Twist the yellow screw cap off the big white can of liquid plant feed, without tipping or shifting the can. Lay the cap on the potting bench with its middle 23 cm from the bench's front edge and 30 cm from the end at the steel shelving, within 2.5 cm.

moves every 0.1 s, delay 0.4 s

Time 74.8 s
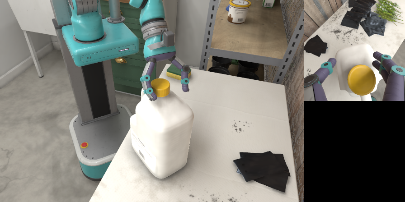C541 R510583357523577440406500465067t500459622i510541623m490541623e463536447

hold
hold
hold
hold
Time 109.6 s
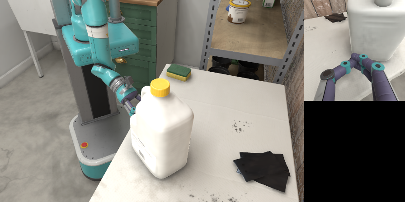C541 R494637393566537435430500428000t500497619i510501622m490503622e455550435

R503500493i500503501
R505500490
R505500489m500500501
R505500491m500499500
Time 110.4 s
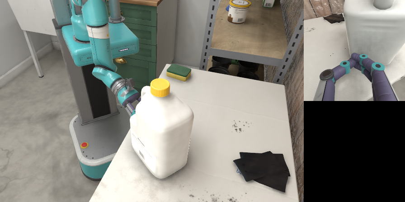C541 R496637389566537435430500428000t500496619i510501622m490504622e455551435

R508500495i500501501
R510500493
R511500492
R511500491
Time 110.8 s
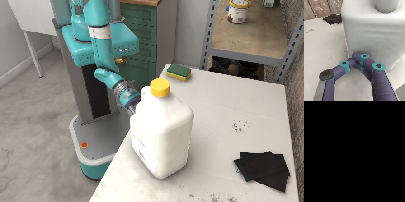C541 R498637388566538435430500428000t500495620i510502622m490503622e456551435

R511499491
R511499491
R510499491
R508499492i500507504
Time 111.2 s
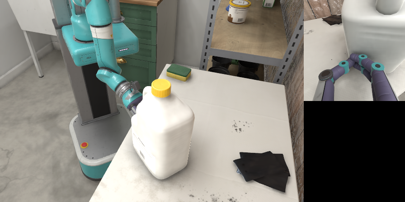C541 R500637386566538435430500428000t500494620i510498620m490503622e457552436

hold
hold
hold
R501499496t500501499i500508503
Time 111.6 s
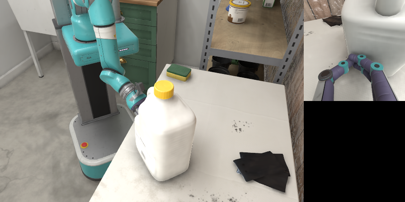C541 R504637385566538435430500428000t500493620i510496619m490503622e459552436

hold
hold
hold
hold
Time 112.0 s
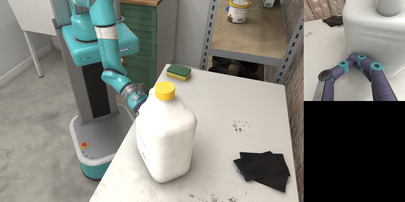C541 R505637384566538435430500428000t500493620i510497620m490503622e460553436

hold
hold
Rt500499500
Rt500499500i500506503
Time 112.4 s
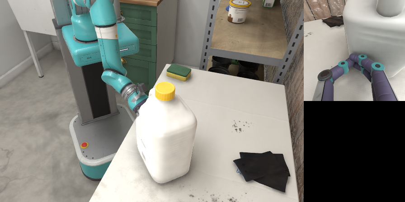C541 R505637384566538435430500428000t500493620i510498620m490503622e460553436

Rt500500501
Rt500501500
R500500499
hold
